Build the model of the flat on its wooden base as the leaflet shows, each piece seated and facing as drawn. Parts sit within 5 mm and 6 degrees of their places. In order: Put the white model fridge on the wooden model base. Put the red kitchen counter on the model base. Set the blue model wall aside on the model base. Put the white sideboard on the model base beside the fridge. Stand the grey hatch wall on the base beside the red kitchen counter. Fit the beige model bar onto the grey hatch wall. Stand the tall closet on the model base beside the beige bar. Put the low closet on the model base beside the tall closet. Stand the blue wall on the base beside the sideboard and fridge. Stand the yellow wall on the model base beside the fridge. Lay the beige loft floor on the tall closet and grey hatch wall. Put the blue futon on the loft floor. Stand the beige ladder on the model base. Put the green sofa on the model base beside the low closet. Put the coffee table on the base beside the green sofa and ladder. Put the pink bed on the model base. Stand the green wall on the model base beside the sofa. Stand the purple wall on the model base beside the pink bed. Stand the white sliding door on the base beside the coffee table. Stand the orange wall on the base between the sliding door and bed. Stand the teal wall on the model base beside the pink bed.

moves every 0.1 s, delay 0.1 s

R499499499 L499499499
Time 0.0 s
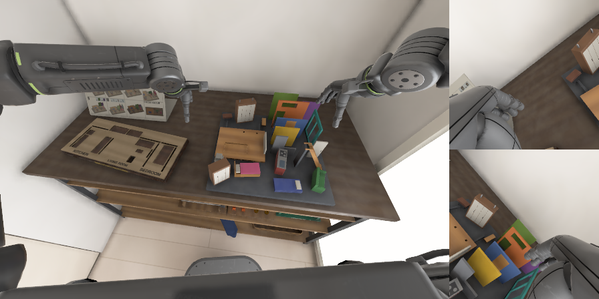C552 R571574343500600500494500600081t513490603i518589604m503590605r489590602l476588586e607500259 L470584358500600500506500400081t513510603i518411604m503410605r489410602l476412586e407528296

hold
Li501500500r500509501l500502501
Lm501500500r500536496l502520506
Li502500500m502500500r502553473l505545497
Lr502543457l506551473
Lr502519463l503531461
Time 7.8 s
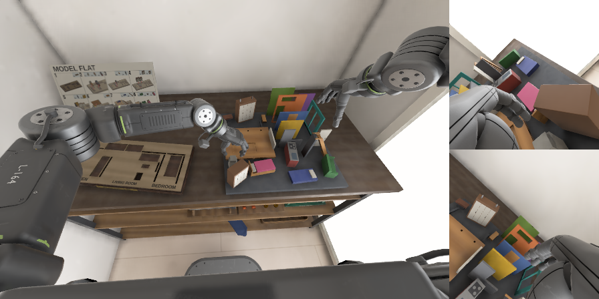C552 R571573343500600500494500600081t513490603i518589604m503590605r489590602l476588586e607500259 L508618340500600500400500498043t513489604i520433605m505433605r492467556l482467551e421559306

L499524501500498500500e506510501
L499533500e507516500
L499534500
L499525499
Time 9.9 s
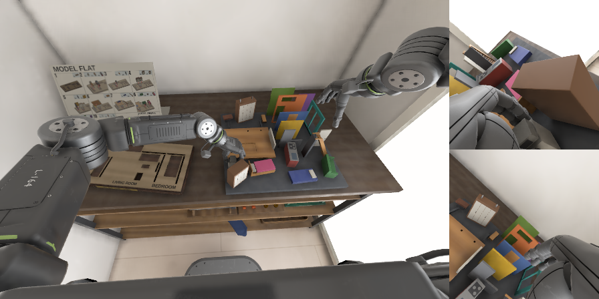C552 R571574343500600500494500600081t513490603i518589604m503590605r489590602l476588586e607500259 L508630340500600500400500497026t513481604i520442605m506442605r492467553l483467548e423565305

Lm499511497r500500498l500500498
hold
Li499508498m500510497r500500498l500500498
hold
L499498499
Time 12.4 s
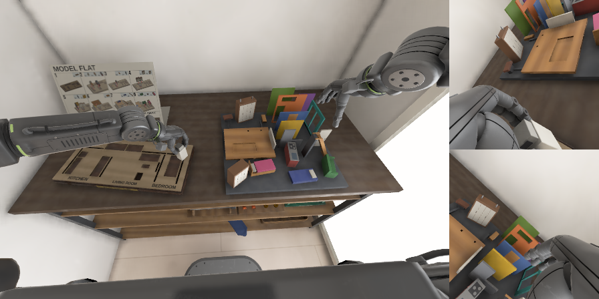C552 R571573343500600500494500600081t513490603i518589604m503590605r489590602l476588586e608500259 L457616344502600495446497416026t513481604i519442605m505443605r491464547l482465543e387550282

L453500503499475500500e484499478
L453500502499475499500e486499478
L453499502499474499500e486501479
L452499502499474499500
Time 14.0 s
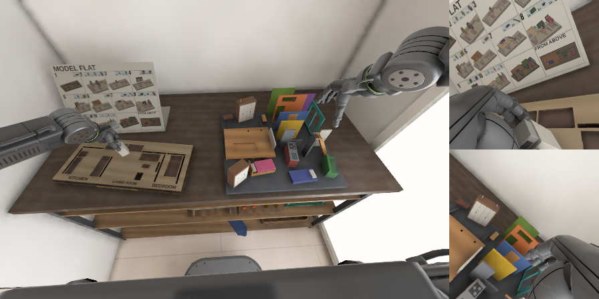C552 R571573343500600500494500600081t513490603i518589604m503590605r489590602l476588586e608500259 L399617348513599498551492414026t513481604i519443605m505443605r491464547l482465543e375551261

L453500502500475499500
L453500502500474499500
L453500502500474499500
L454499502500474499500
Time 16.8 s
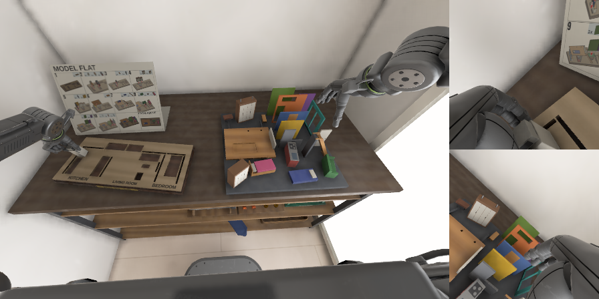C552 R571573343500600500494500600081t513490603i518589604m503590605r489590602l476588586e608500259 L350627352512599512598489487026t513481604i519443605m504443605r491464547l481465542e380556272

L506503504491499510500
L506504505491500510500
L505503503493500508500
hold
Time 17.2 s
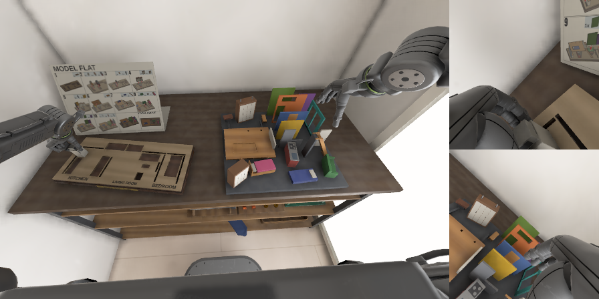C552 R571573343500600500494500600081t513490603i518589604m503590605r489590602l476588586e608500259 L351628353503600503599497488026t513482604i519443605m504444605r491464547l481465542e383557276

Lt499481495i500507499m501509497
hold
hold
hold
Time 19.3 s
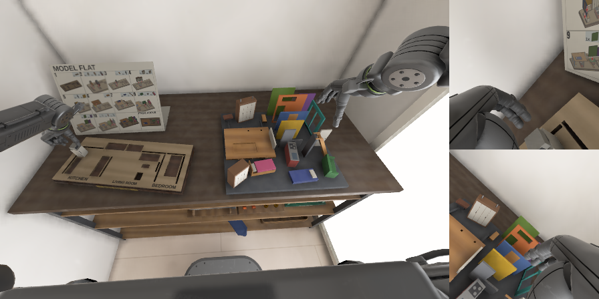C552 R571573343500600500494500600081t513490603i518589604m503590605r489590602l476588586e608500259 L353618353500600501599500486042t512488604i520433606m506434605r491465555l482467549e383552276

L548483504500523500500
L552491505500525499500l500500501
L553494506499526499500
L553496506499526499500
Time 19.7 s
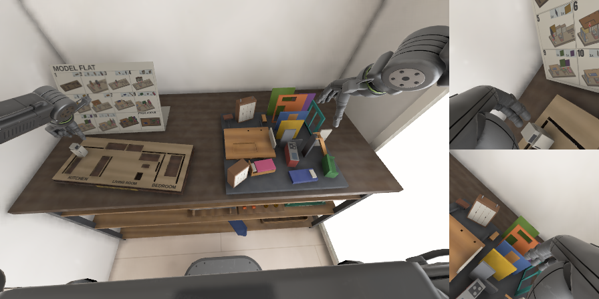C552 R571573343500600500494500600081t513490603i518589604m503590605r489590602l476588586e608500259 L365611355500600501594501465045t512490604i520432606m506432605r491466556l482467550e380549272

L553496506500526500500e500495499
L553496505500526500500
L553496506500526499500
L553496506500526499500
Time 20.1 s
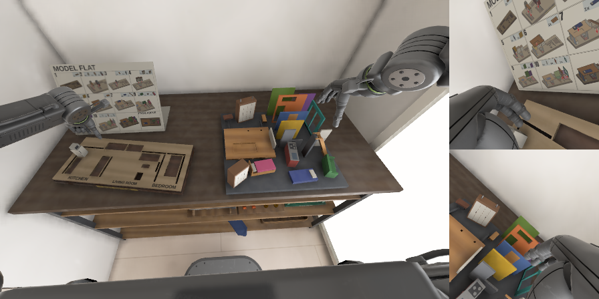C552 R571573343500600500494500600081t513490603i518589604m503590605r489590602l476588586e608500259 L382610357499600500581501441045t512490604i520432606m506432605r491466556l482467550e380548271

L553497506500526499500
L553497505500526499500
L554496506500526499500e507497511
L553496506500526500500e507496511
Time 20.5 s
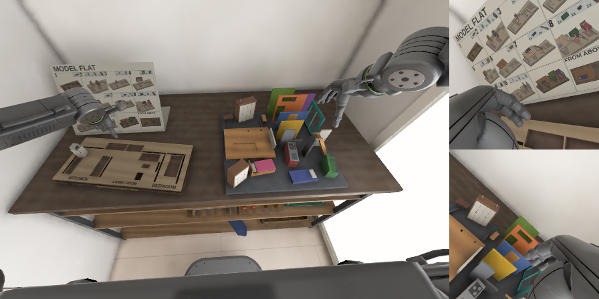C552 R571573343500600500494500600081t513490603i518589604m503590605r489590602l476588586e608500259 L398610359500600500561500421045t512490604i520432606m506432605r491466556l482467550e381548273

L553496506500526500500e508496512
L553496505500527500500e509497513
L552497505500526499500e510497514
L553496505500526499500
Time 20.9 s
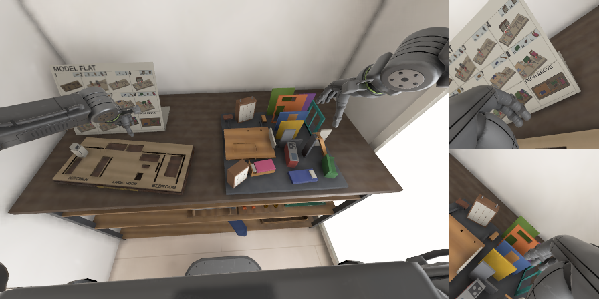C552 R571574343500600500494500600081t513490603i518589604m503590605r489590602l476588586e608500259 L414609362500600500537500407045t512490604i520432606m506432605r491466556l482467550e383546277

L552496506500526499500
L553496506501526500500
L552496506501526500500
L552496506500526500500e518497520
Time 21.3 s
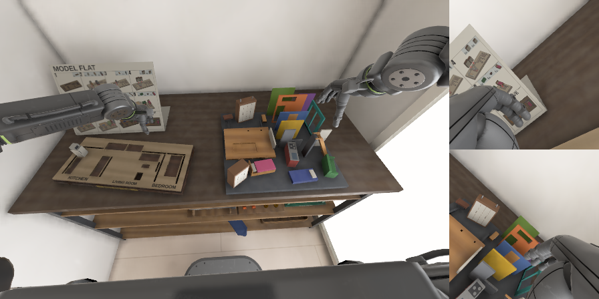C552 R571573343500600500494500600081t513490603i518589604m503590605r489590602l476588586e608500259 L430608364500600500510500400045t512490604i520432606m506432605r491466556l482467550e387546282

L552496506500526499500e520495521
L553496506500526499500
L553496505500526499500
L553496505501526499500
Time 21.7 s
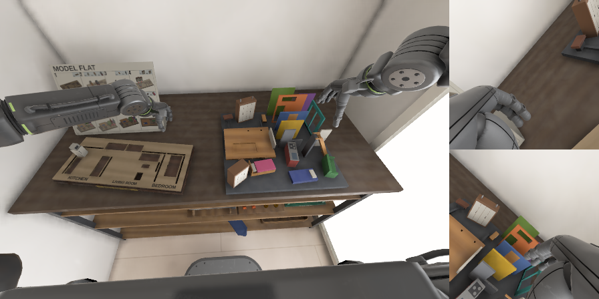C552 R571573343500600500494500600081t513490603i518589604m503590605r489590602l476588586e608500259 L446607366500600500482499402045t512490604i520432606m506432605r491466556l482467550e393545288

L552496505501526499500
L552496506501526500500
L552496506501526500500
L552496506500526500500
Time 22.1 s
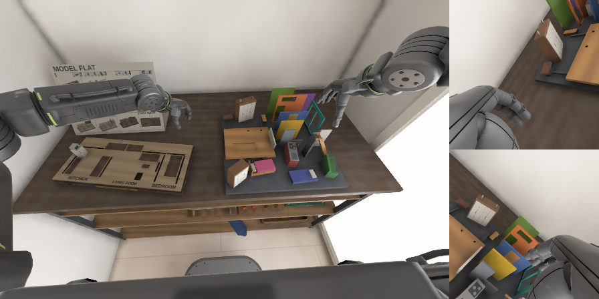C552 R571573343500600500494500600081t513490603i518589604m503590605r489590602l476588586e607500259 L463606368500600500456500410045t512490604i520432606m506432605r491466556l482467550e400545295

L552496505500525499500e535507522
L552496505500525499500e538507521
L552496505501526499500
L552497506501526499500
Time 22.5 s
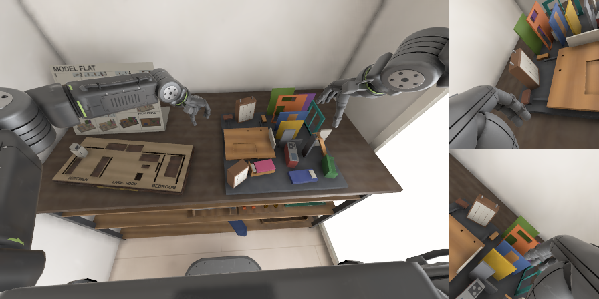C552 R571574343500600500494500600081t513490603i518589604m503590605r489590602l476588586e607500259 L479605370499600499433499426045t512490604i520432606m506432605r491466556l482467550e411547301

L551496506501526499500
L548496505501524499500
L542497504501521499500
L531498502501515500500
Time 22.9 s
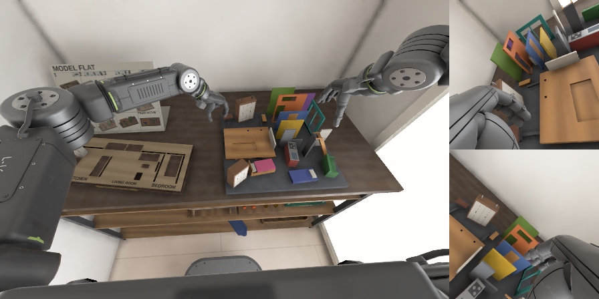C552 R571573343500600500494500600081t513490603i518589604m503590605r489590602l476588586e607500258 L495603372500600500415500447045t512490604i520432606m506432605r491466556l482467550e424551307

L518498500501509500500
hold
hold
hold
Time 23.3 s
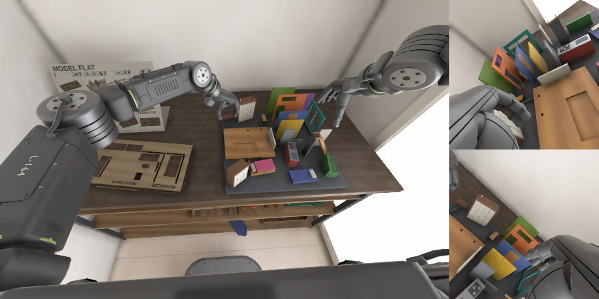C552 R571573343500600500494500600081t513490603i518589604m503590605r489590602l476588586e607500258 L502603373500600500409500459045t512490604i520432606m506432605r491466556l482467550e432553309

hold
hold
B500501497
B500502487
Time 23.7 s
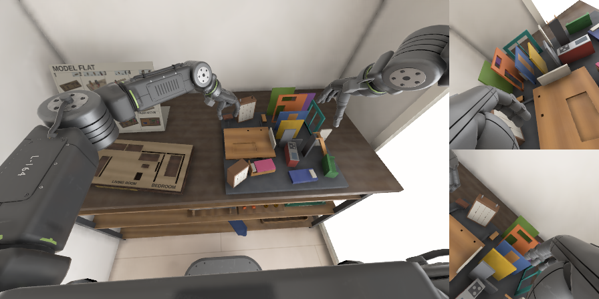C552 R571573343500600500494500600081t513490603i518589604m503590605r489590602l476588586e607500259 L503603373500600500409500459045t512490604i520432606m506432605r491466556l482467550e432553309

B499504472
B498506457
B498508445
B498510435
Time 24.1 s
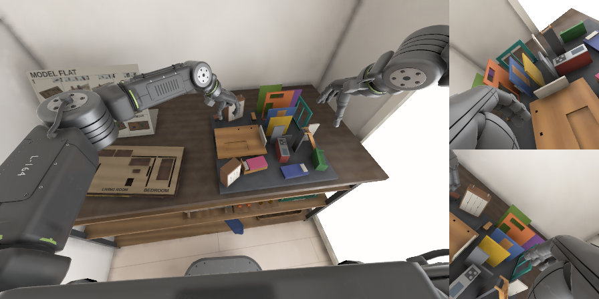C552 R571573342500600500494500600081t513490603i518589604m503590605r489590602l476588586e607500260 L503603373500600500409500459045t512490604i520432606m506432605r491466556l482467550e431553308

B498511429
B498511426
B498511426
B498511429
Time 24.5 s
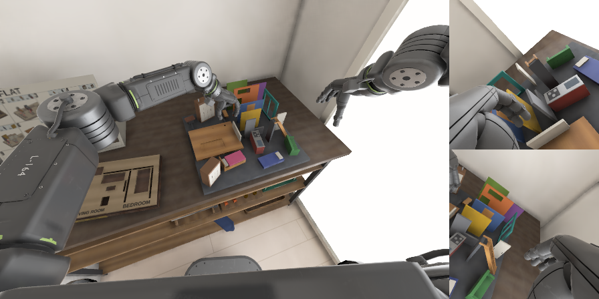C552 R571573343500600500494500600081t513490603i518589604m503590605r489590602l476588586e607500262 L503603373500600500409500459045t512490604i520432606m506432605r491466556l482467550e430553307

B498510436
B498508446
B498506458
B499504472
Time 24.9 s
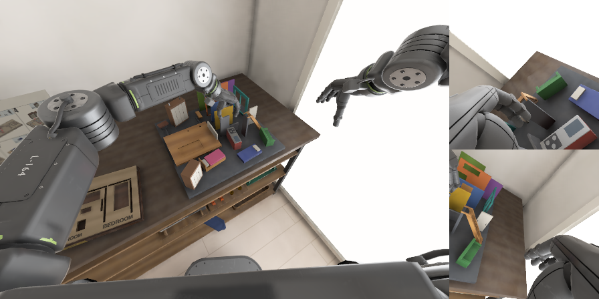C552 R571573343500600500494500600081t513490603i518589604m503590605r489590602l476588586e607500260 L503603373500600500409500459045t512490604i520432606m506432605r491466556l482467550e431553308

B500502487
hold
hold
hold
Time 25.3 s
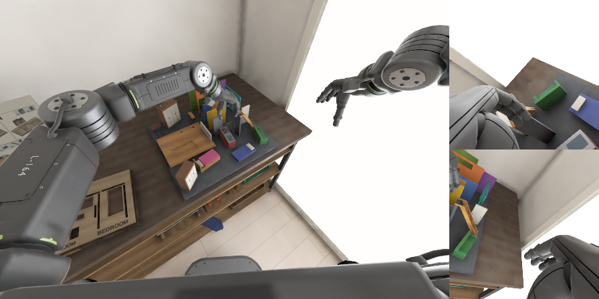C552 R571573343500600500494500600081t513490603i518589604m503590605r489590602l476588586e607500259 L503603373500600500409500459045t512490604i520432606m506432605r491466556l482467550e432553309

hold
L499511498
L499524499
L499537499
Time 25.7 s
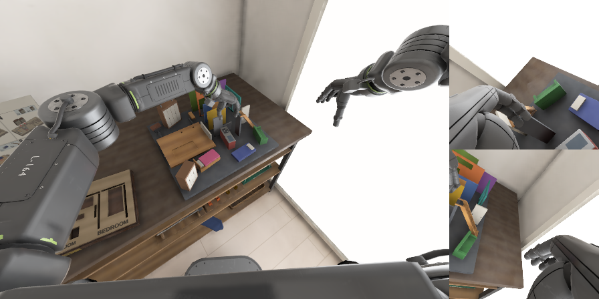C552 R571573343500600500494500600081t513490603i518589604m503590605r489590602l476588586e607500259 L503604373500600500409500459045t512490604i520432606m506432605r491466556l482467550e432554309

L499543499
L498541499
L498535499
L498524499
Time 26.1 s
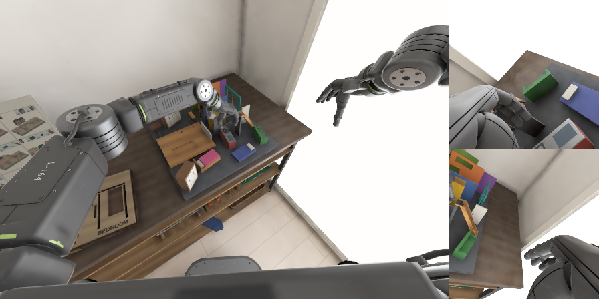C552 R571573343500600500494500600081t513490603i518589604m503590605r489590602l476588586e607500258 L503617373500600500409500459045t512490604i520432606m506432605r491466556l482467550e434561309

hold
hold
hold
hold
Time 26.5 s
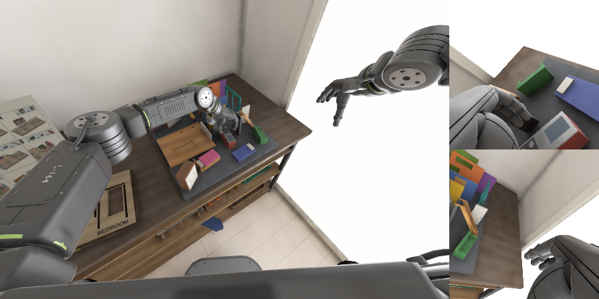C552 R571573343500600500494500600081t513490603i518589604m503590605r489590602l476588586e607500258 L502622373500600500409500459045t512490604i520432606m506432605r491466556l482467550e435564308

hold
L500508498
L500517499
L500523499e510512499
L500523499e510512499
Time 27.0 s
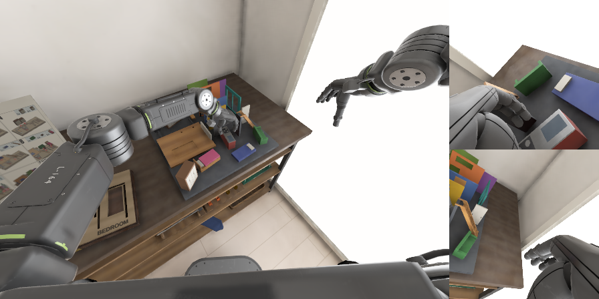C552 R571573343500600500494500600081t513490603i518589604m503590605r489590602l476588586e607500259 L503625373500600500409500459045t512490604i520432606m506432605r491466556l482467550e435566308

L499517499500500500500e508509499
L499510498e505506499
hold
Lt500497500i500503500m500503500
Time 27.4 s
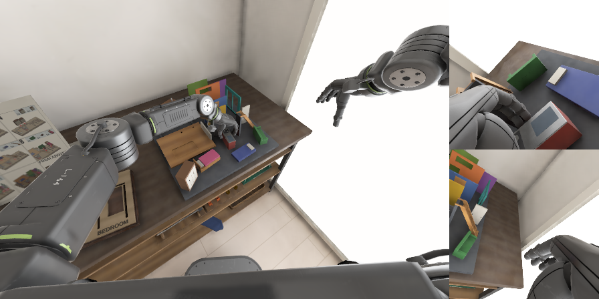C552 R571573343500600500494500600081t513490603i518589604m503590605r489590602l476588586e607500258 L503630373500600500409500459045t512490604i520432606m506432605r491466556l482467550e437569308

Lt500495500i500505500m500505500
Lt500495500i500505500
Lt500495500i500506500m500505500
Lt500496500i500506500m500505500
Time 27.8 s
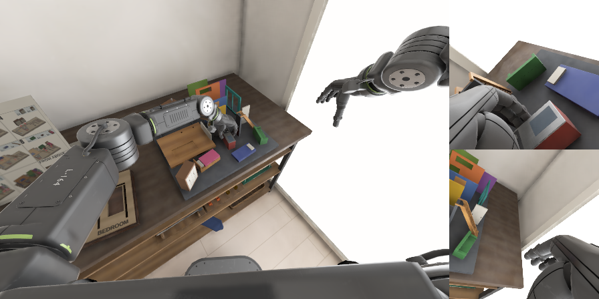C552 R571573343500600500494500600081t513490603i518589604m503590605r489590602l476588586e607500259 L503631373500600500409500459036t512485605i520437606m505437605r491466556l482467550e437569308

Lt500496500i500506500m500505500
L499499499t500501500i500501500m500505500
Lt500496499i500503499m500501499
Lt501488498i499506499m500503499r500500498l500500498
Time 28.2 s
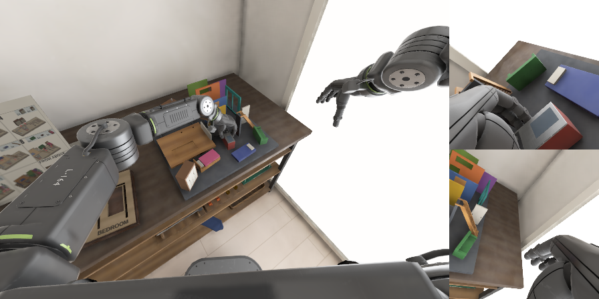C552 R571573343500600500494500600081t513490603i518589604m503590605r489590602l476588586e607500259 L503631373500600500409500459031t512485605i520441606m506441605r491466556l482467550e437569308

Lt502481496i499509498m499506498
Lt502481496m499507498r500500497l501500498
Lt502481495i499511497m499509497l501499498
Lm500509497r500500498
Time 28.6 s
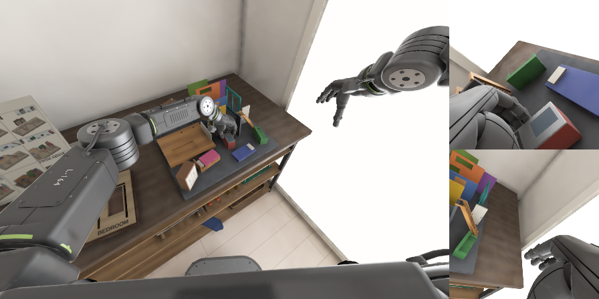C552 R571573343500600500494500600081t513490603i518589604m503590605r489590602l476588586e607500259 L503631373500600500409500459028t513482604i520442606m505441605r491466553l482467548e438569308

Lr500500498l500500498
Lr500500498l500500498
hold
Lr500500498l500500498
L499497498
L499490498
L499480499r500499498l500499499
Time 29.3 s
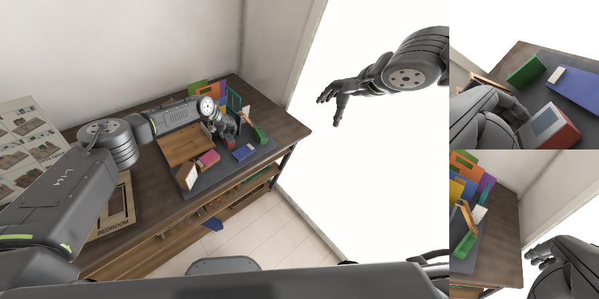C552 R571573343500600500494500600081t513490603i518589604m503590605r489590602l476588586e607500259 L503630373500600500409500459028t513482604i520442606m505441605r492467549l482466544e437569308

L499464499
L499449499
L499437499e490467504
L499431499e492463503
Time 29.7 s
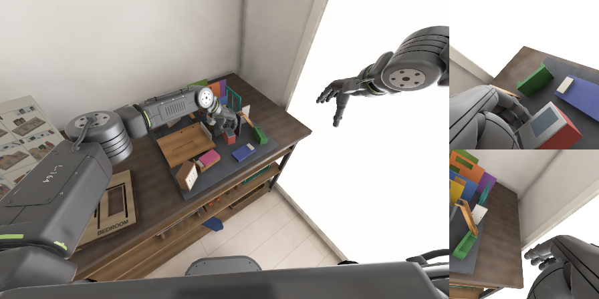C552 R571573343500600500494500600081t513490603i518589604m503590605r489590602l476588586e607500258 L503620373500600500409500459028t513482604i521442606m505441605r492466548l482465543e435564308

L494430499499496500500e489460501
L487436500499491500500e486462499
L479452501499485500500e480469496
L472470503499480500500e477477494
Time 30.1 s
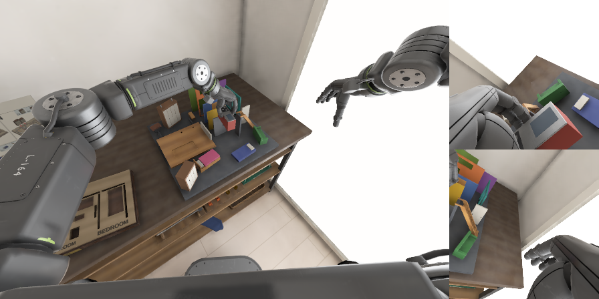C552 R571573343500600500494500600081t513490603i518589604m503590605r489590602l476588586e607500259 L501599374500600500411500454028t513482604i521442606m505441605r492466548l482465543e431552309

L468485503499476500500e476482493
L466492504498475500500e477485492
L466495504498474500500e480484492
L466496504498475500500
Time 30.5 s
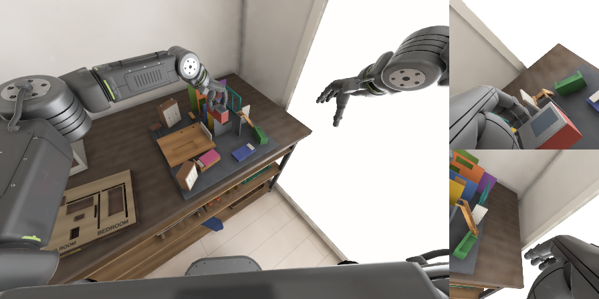C552 R571573343500600500494500600081t513490603i518589604m503590605r489590602l476588586e607500259 L491594375500600499425499434028t513482604i521442606m505441605r492466548l482465543e423545307

L466496504499475501500
L466496504499475501500
L466497504499474501500
L466497504499474500500
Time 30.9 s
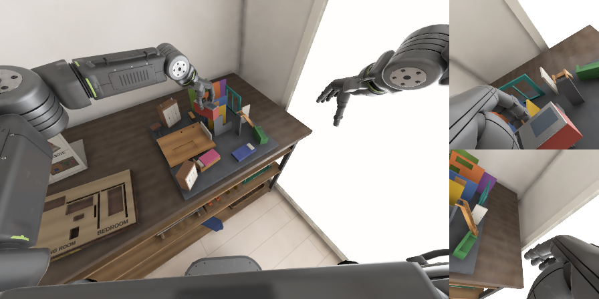C552 R571573343500600500494500600081t513490603i518589604m503590605r489590602l476588586e607500258 L481593377500600497445497416028t513482604i521442606m505441605r492466548l482465543e418540304

L466497504499474500500
L466497504499474500500
L465497504499474500500e492489494
L465497504499475500500e493491495
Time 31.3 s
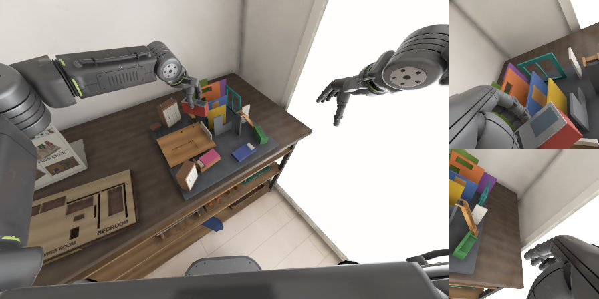C552 R571573343500600500494500600081t513490603i518589604m503590605r489590602l476588586e607500258 L471592378501600496471496404028t513482604i521442606m505441605r492466548l482465543e414537302

L466496504499475500500e495492496
L466497504498475500500e496495497
L466497504498474500500e498495498
L466497504499474500500
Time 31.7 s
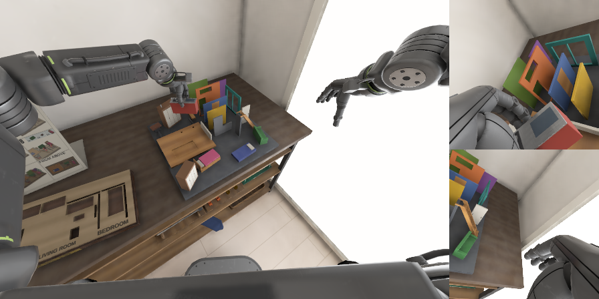C552 R571573343500600500494500600081t513490603i518589604m503590605r489590602l476588586e607500259 L460592380503600495497495400028t513482604i521442606m505441605r492466548l482465543e411535300

L466497504499474500500
L465497504499474500500
L465497504499474500500
L466497504499475500500
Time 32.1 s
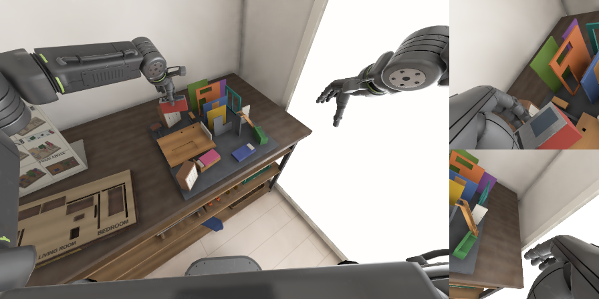C552 R571573343500600500494500600081t513490603i518589604m503590605r489590602l476588586e607500259 L450591382505600494525493403028t513482604i521442606m505441605r492466548l482465543e410534299

L466496504499475500500
L466496504499475500500
L466497504499474499500
L466498503499474499500e506499503
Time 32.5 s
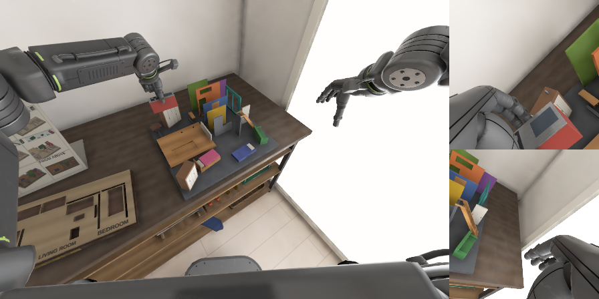C552 R571573343500600500494500600081t513490603i518589604m503590605r489590602l476588586e607500259 L440590383507600494550492414028t513482604i521442606m505441605r492466548l482465543e410534299

L466500503499474499500
L466501503500474500500
L466503504500474500500
L466505503499475500500e511505506
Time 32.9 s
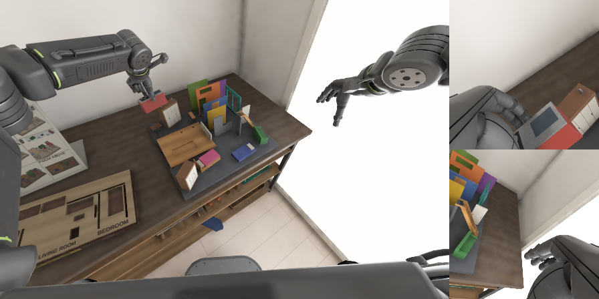C552 R571573343500600500494500600081t513490603i518589604m503590605r489590602l476588586e607500258 L429590385510599496572490431028t513482604i521442606m505441605r492466548l482465543e411534300

L467506503499475499500e514504508
L468507503500476499500e515505509
L471507503500478500500
L476506502500482500500
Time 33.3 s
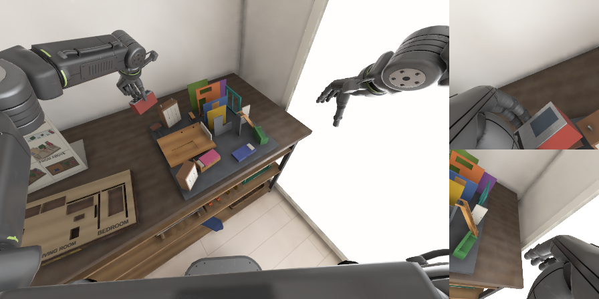C552 R571573343500600500494500600081t513490603i518589604m503590605r489590602l476588586e608500258 L419593386512599498587489452028t513482604i521442606m505441605r492466548l482465543e414535302

L484503501500488500500
hold
hold
hold
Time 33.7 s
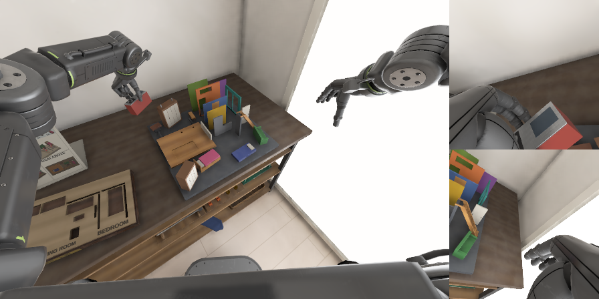C552 R571573343500600500494500600081t513490603i518589604m503590605r489590602l476588586e608500258 L414594387512599499593488464028t513482604i521442606m505441605r492466548l482465543e417537303

L499500498
hold
hold
B499499506
B497498516
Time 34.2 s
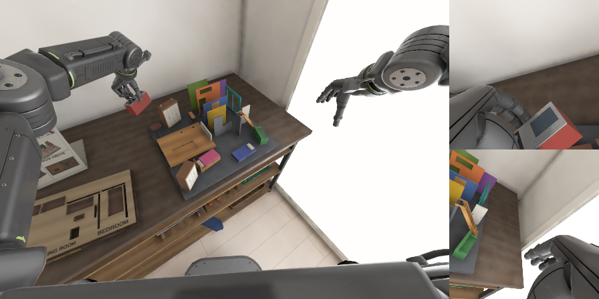C552 R571573343500600500494500600081t513490603i518589604m503590605r489590602l476588586e607500258 L414594387512599499593489465028t513482604i521442606m505441605r492466548l482465543e417538303

B495496528
B494495539
B492493549
B490492558
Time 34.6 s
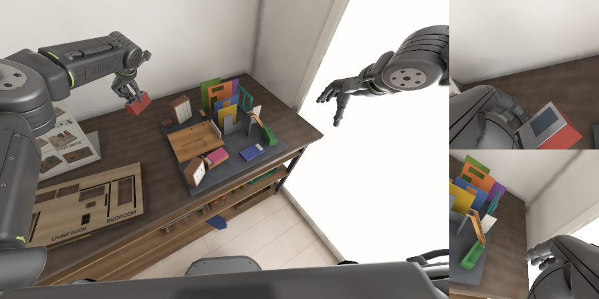C552 R571573342500600500494500600081t513490603i518589604m503590605r489590602l476588586e608500257 L414594387512599499593489465028t513482604i521442606m505441605r492466548l482465543e418537305

B489490566
B488489572
B488489577
B487489580
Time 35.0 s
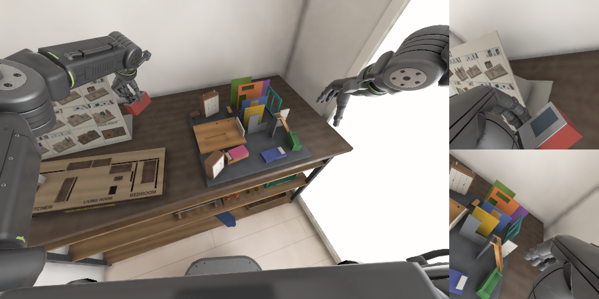C552 R571573342500600500494500600081t513490603i518589604m503590605r489590602l476588586e608500256 L414594387512599499593488465028t513482604i521442606m505441605r492466548l482465543e419537306

B487488581
B487488579
B488489577
B488489573
